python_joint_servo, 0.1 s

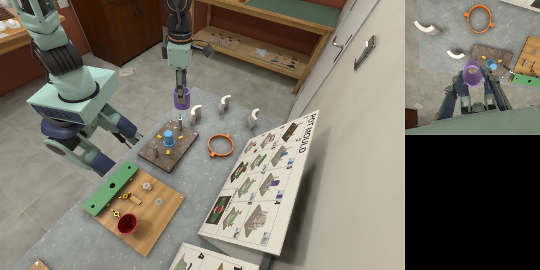R joints 33 13 38 107 -8 64 -1, 455 0 1058, 0 0 -100, 16 -99 0, 48. Torso joints 343. Base. Camera 602 -495 1482, -8 61 -79, 98 20 6
arm.servo_j([0.579, 0.221, 0.659, 1.860, -0.148, 1.112, -0.023])
arm.gripper.move(0.048)
torso.move(0.343)
base.move(0.000, 0.000, 0.000)

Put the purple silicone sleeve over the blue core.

arm.servo_j([0.661, 0.185, 0.600, 1.910, -0.125, 1.092, -0.079])
